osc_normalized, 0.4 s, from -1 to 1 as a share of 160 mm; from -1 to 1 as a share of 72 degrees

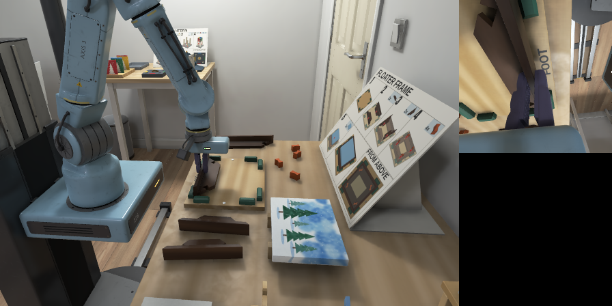R 359 26 843, 0 1 -100, -100 -1 0, 7. Camera 525 -696 1249, -11 89 -44, 99 11 -3

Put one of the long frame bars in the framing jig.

[-0.006, -0.001, -0.025, 0.000, 0.000, 0.000, 1.00]
